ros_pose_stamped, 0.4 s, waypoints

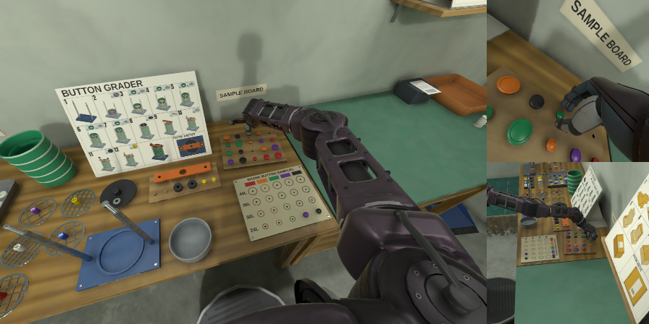R 682 -255 32, 0 0 -100, 95 -31 0, 20, tips 13 23 105, 20 55 105, 5 55 105, -9 34 55, -18 33 50. Base. Head -20 51. Camera 123 -28 581, 59 -21 -78, -34 -94 0
pose: {position: {x: 0.6820, y: -0.2547, z: 0.0319}, orientation: {x: 0.810, y: 0.586, z: -0.001, w: 0.002}}
gripper: {position: 0.0196}
thumb: {thumb_x: 0.0130, thumb_y: 0.0232, thumb_z: 0.1046}
index: {index_x: 0.0203, index_y: 0.0555, index_z: 0.1054}
middle: {middle_x: 0.0051, middle_y: 0.0553, middle_z: 0.1052}
ring: {ring_x: -0.0086, ring_y: 0.0340, ring_z: 0.0552}
little: {little_x: -0.0181, little_y: 0.0332, little_z: 0.0496}
base: {forward: 0.0000, left: 0.0000, turn_left: 0.000}
head: {pan: -0.350, tilt: 0.889}

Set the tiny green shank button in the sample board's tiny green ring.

pose: {position: {x: 0.6810, y: -0.2545, z: 0.0231}, orientation: {x: 0.810, y: 0.587, z: -0.001, w: 0.002}}
gripper: {position: 0.0000}
thumb: {thumb_x: 0.0130, thumb_y: 0.0298, thumb_z: 0.1046}
index: {index_x: 0.0203, index_y: 0.0475, index_z: 0.1053}
middle: {middle_x: 0.0051, middle_y: 0.0474, middle_z: 0.1051}
little: {little_x: -0.0179, little_y: 0.0332, little_z: 0.0497}
head: {pan: -0.348, tilt: 0.889}
